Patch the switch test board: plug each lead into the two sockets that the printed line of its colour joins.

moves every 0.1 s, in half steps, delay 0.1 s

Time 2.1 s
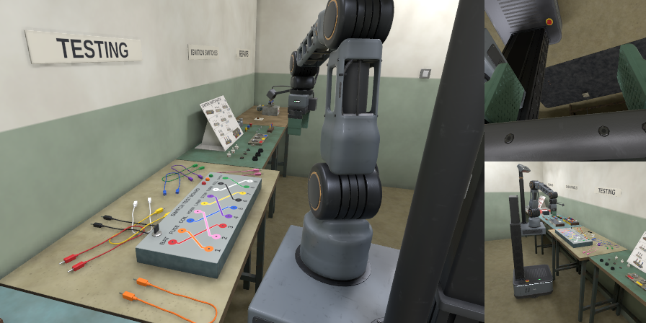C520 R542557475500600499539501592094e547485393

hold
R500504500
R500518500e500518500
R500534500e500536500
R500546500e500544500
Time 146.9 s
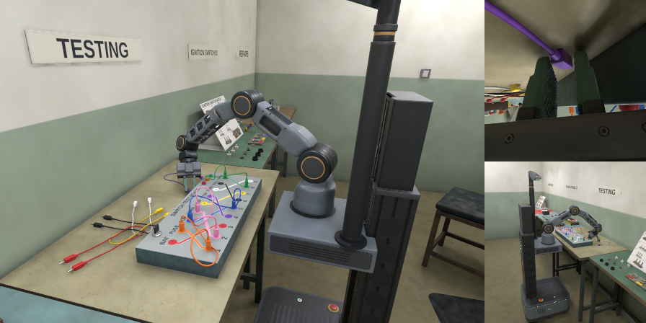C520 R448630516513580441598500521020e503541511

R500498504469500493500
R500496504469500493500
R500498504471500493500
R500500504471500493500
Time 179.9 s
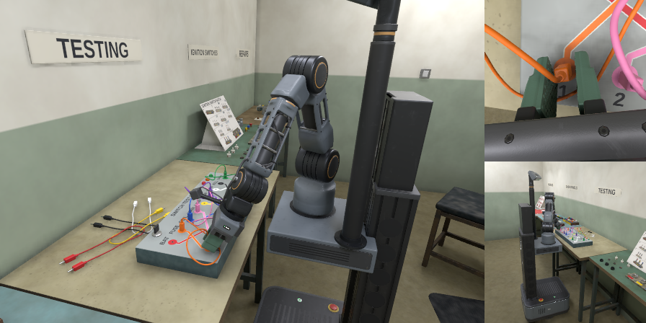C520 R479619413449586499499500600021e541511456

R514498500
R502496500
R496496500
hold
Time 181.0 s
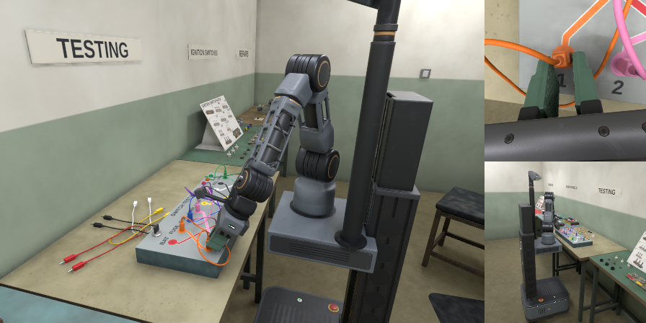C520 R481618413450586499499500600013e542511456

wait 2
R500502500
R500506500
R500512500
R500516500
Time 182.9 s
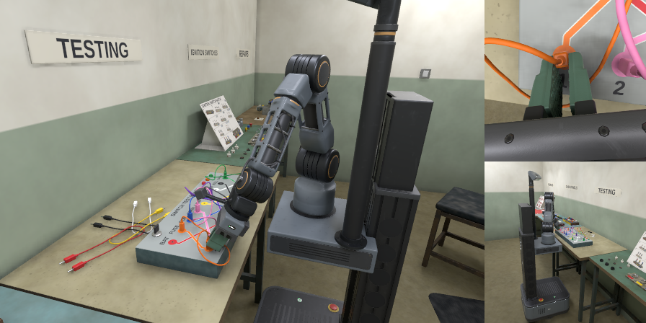C520 R481619412449586499499501600011e542511456

R500500500
hold
R504482500
R510452501
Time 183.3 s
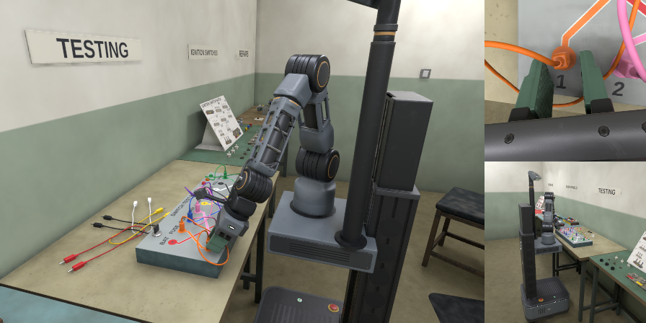C520 R481619413450586499499501600029e541511456

R516424502
R520406502
R520396500
R518392500500502498500
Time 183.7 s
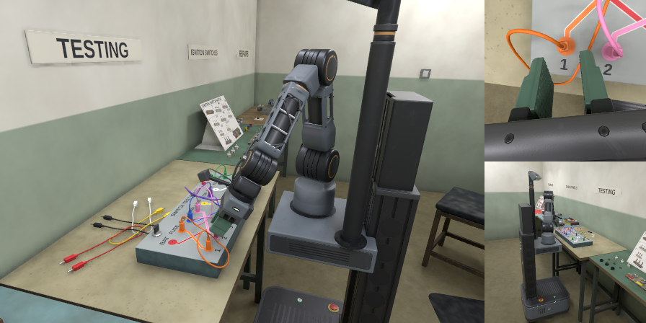C520 R484601413449586499499501600029e553506469

R502412500493508495500
R478446498483516492500
R457476497479522488500
R449496495476524486500
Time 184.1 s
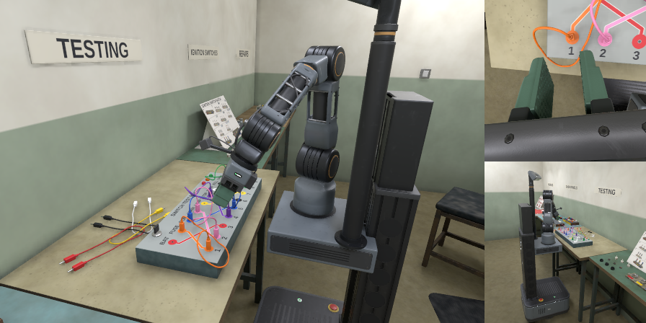C520 R484586412452588496505507600029e556505474

R447506496475524489500
R447510498475526489500
R449510497474524487500
R449510495474524487500
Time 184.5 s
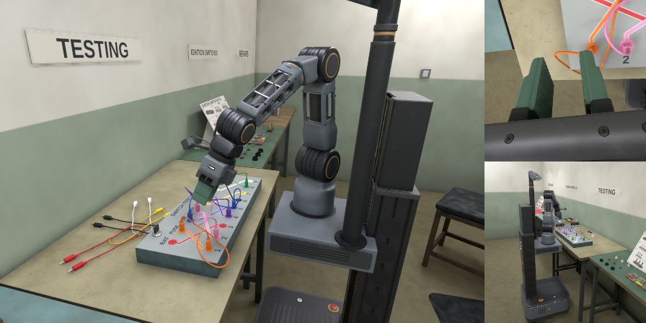C520 R471586411461591487528525593029e548507469

R447510498475524489500
R447512498477524488500
R447512498477524488500
R447512498475524489500
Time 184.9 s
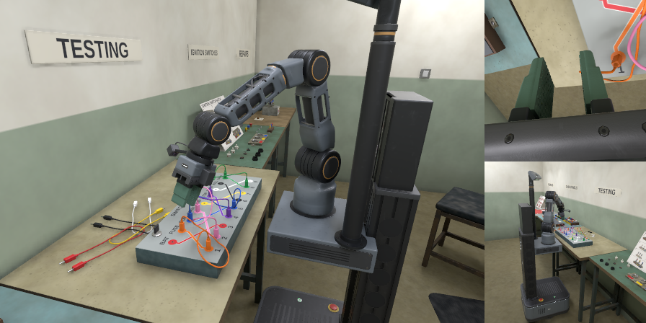C520 R460589411466591477547538579029e540509466

R448510500475524489500
R448510500474524487500
R447510498474524487500
R448510500477524488500
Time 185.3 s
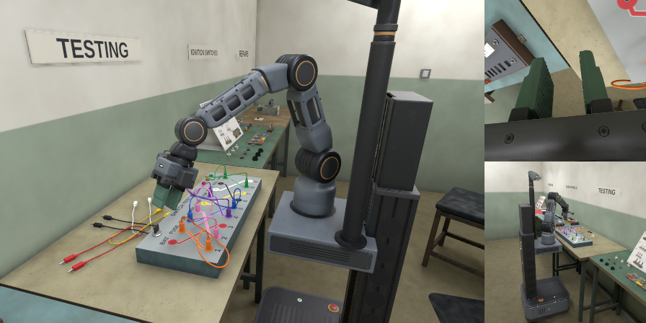C520 R448591410470589465565546561029e531513464

R446510500475524489500
R446512500475524489500
R446512500475524489500
R446514500475524489500
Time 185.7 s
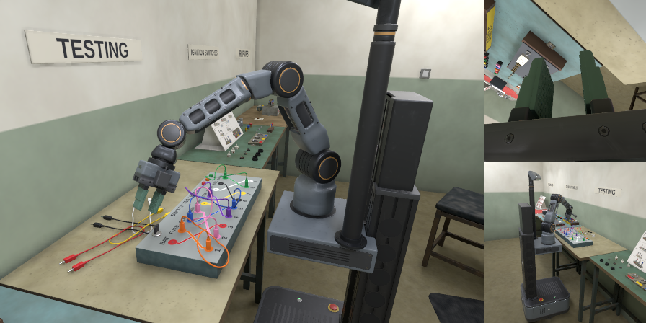C520 R436594410470584454579548538029e521518463

R446518502475524489500
R446520502474524487500
R446522502476524486500
R446524504477524488500
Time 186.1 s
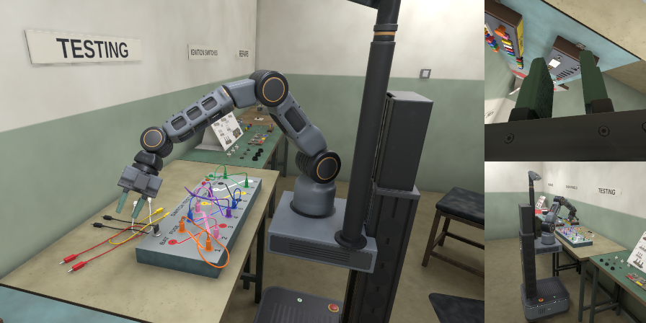C520 R424598410469577445588545513029e511525463

R446524502475524489500
R444524504475524489500
R444526504475524489500
R446526504475524489500
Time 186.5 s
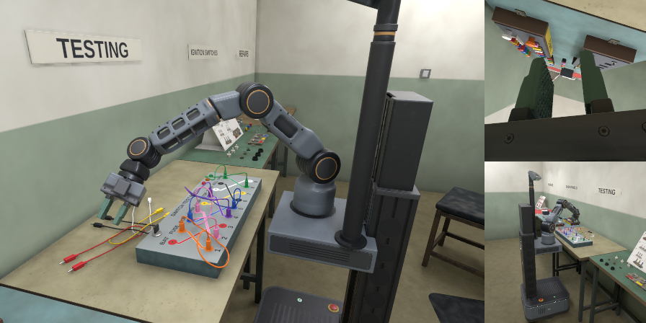C520 R412603411465569437593536489029e502534464

R446526504475524489500
R444528504476526486500
R444532506476526486500
R446534506475524489500
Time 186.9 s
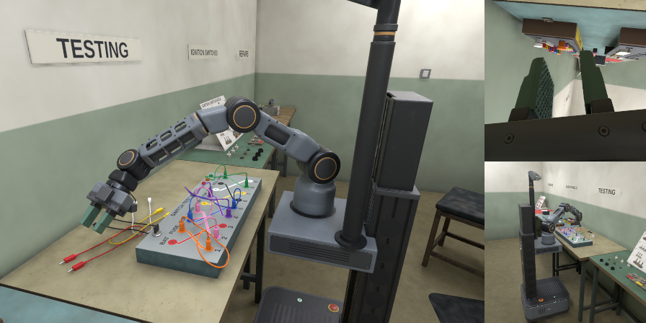C520 R399610412459561432591522465029e494546464

R446538506475524489500
R444542506475526489500
R452544505479522490500
R466546504483516492500
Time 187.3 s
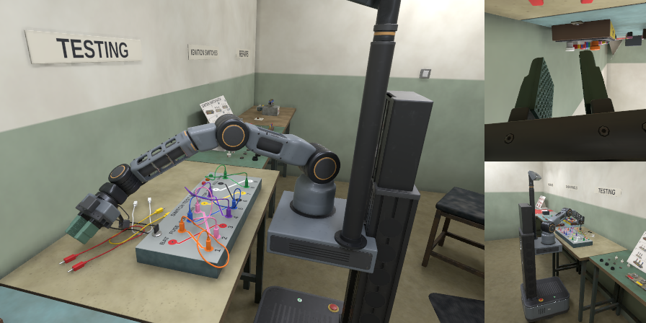C520 R388619413452552430584506446029e488561465

R480536502490510497500
R492516501
R498502500500500500500
hold
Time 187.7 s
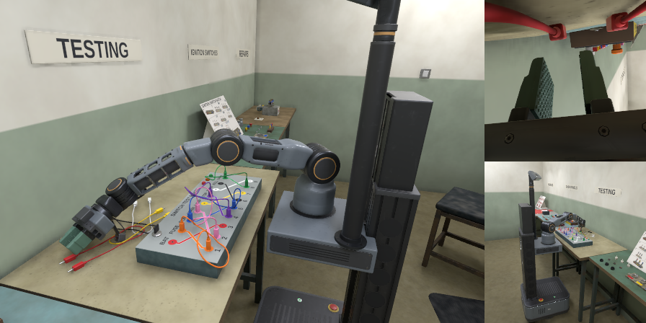C520 R384625413449549430581500441029e486567465

hold
hold
R502510500
R502522502502500500500
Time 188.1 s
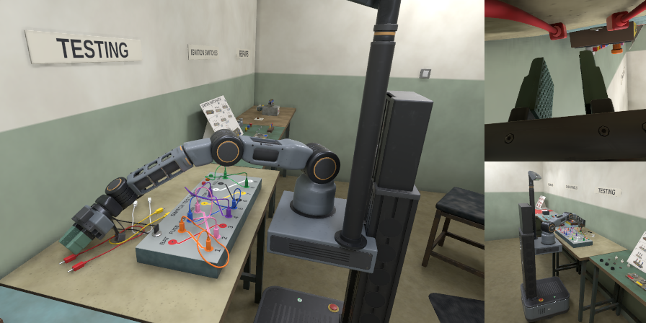C520 R384625413449549430581500441029e486567465

R502528502
R500524500
R500514500
hold
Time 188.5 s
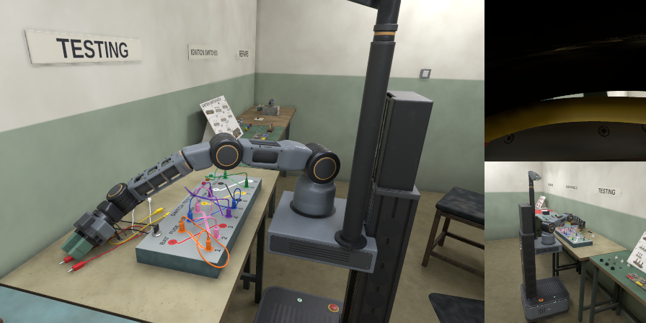C520 R384630413449550430581501441029e485569464

hold
R500500500500500500471
hold
hold
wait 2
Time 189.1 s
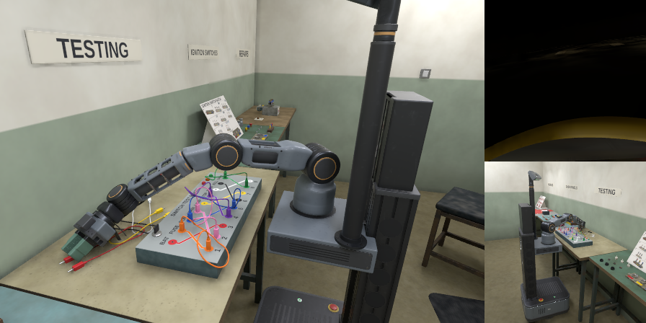C520 R384631413449550430581501441018e485570464

hold
R500494500
R502468504502498500500
R509438507504496502500
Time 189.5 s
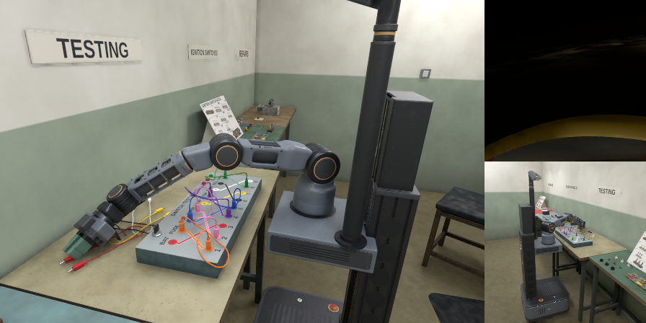C520 R384630414449550430581501442011e486568465

R522416516509490505500
R532408521513484509500
R539404526517482510500
R541406530517480512500
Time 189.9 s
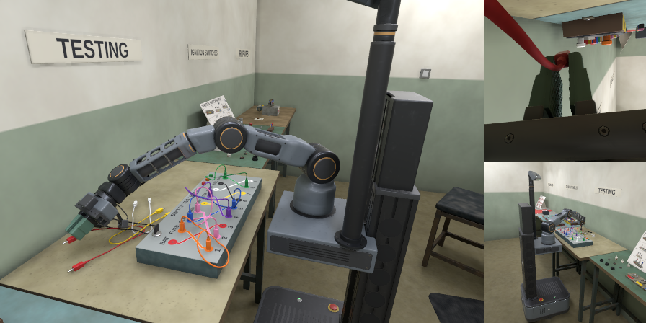C520 R388614416452552430585507448011e489554466

R543408529517478512500
R544408531519478512500
R544410531519478512500
R544410531519478512500
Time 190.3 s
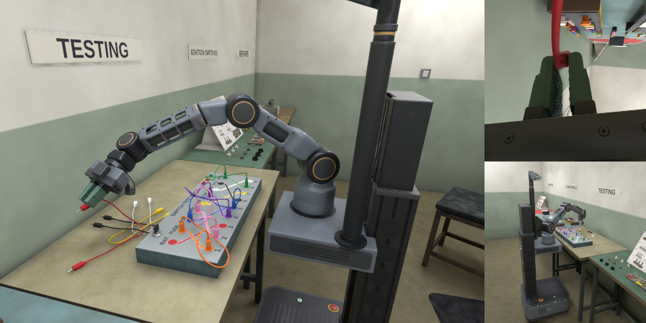C520 R397593423457557430590522463011e498537470

R546408531522478514500
R546406531522478514500
R542408532519476512500
R541406530521476512500
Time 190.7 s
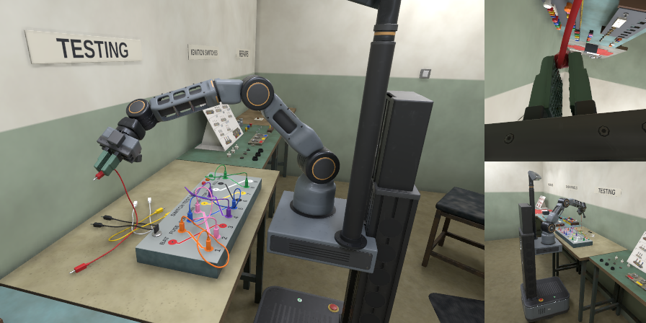C520 R408570430463564433592537485011e511523474

R541406526522476514500
R539402524522476514500
R537404524520476514500
R537404524520476514500
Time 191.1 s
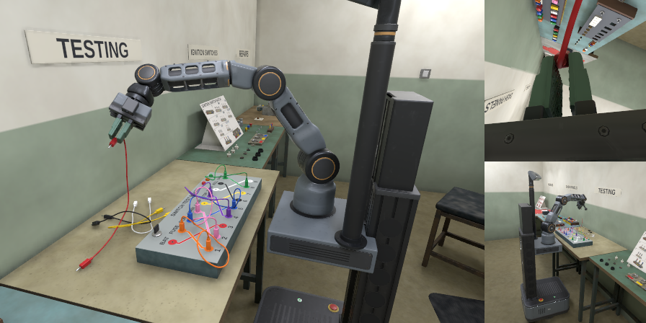C520 R416552435467570437589546505011e517519476

R539402524522476514500
R537404522522478514500
R536410518522476514500
R534416512522476514500
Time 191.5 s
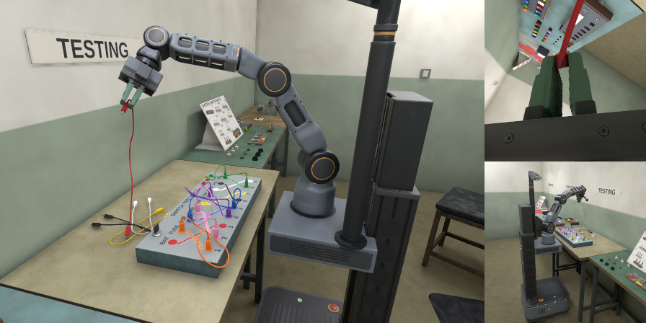C520 R425528441470577444579553531011e520517476

R524440495522476514500
R514468480520476514500
R504488481513486509500
R501496494504496502500
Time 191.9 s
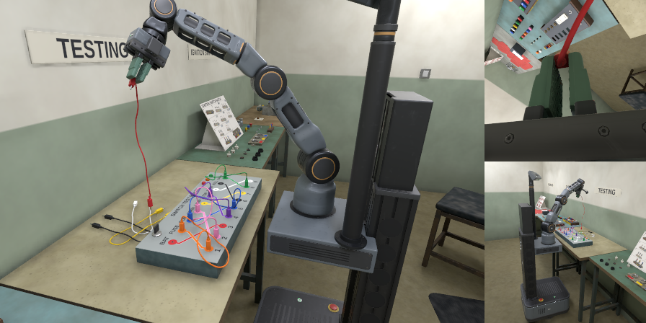C520 R429517440472582451566554552011e516520474

hold
hold
hold
hold
